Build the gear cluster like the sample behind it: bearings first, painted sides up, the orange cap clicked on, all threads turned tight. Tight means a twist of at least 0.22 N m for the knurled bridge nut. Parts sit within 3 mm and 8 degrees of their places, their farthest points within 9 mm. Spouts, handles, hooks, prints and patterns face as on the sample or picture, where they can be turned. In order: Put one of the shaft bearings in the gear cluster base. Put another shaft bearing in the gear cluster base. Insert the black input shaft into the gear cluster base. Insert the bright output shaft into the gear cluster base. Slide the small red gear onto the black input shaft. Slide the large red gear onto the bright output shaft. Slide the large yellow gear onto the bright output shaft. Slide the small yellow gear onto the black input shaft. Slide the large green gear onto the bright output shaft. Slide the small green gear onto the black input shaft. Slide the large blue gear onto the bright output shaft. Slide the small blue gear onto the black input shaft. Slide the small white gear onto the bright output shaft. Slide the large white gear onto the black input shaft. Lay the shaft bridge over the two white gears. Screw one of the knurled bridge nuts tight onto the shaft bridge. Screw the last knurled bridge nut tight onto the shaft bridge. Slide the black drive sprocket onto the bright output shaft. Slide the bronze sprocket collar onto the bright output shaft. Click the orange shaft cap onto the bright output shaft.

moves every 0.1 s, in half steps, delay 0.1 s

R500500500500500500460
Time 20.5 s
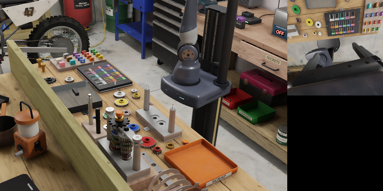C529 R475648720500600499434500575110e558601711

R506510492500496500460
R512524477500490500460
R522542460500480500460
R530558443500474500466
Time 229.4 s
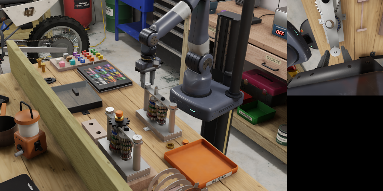C529 R509704630501600500435500424039e566601674

R502500501498388499500
R501498503500390500500
R499498502500392500500
R500500500500414500500
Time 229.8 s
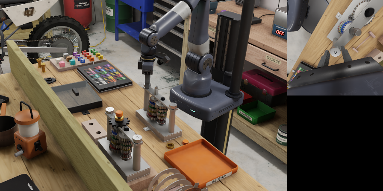C529 R509704630501600500513500401039e566601674

R500500500500458500500
hold
hold
R499500502500500500461
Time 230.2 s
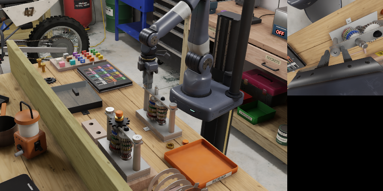C529 R509704630501600500541500409039e566601674

hold
hold
hold
R499500502500526500500
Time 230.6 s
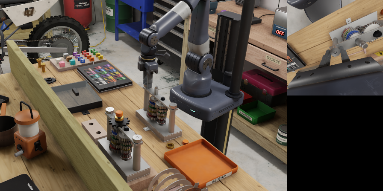C529 R509704630501600500541500409031e566601674

R499500502500570500500
R499500502500600500500
R499500502500608500500
R499500502500612500500
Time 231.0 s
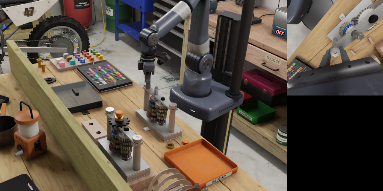C529 R509704630501600500488500401031e566601674

R501500503500612500500
R501500503502610501500
R501500503502610501500
R501500503502612501500
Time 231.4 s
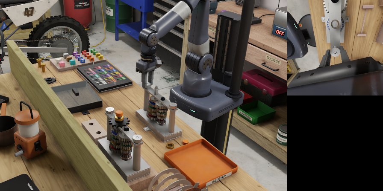C529 R509704630501600499413500450031e566601674

R501498503502612501500
R501498503502610501500
R501498503503612499500
R501498503503612499500
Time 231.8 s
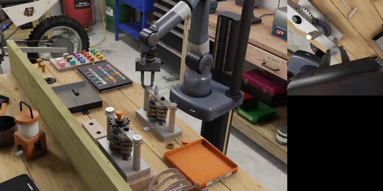C529 R509704629501600499402501521031e566601674

R501498503503612499500
R501498503500612500500
R503498503500610500500
R503498503502612501500
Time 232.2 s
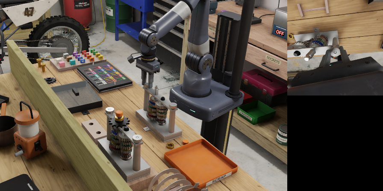C529 R509704630501600499449501586031e566601674

R503498503503612499500
R503498503503610499500
R503498503503612499500
R504498502503612499500
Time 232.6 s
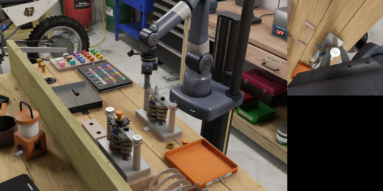C529 R509704630501600499530501595031e566601674

R502498501503612499500
R502498501503612499500
R502498501503610499500
R502498501501612498500
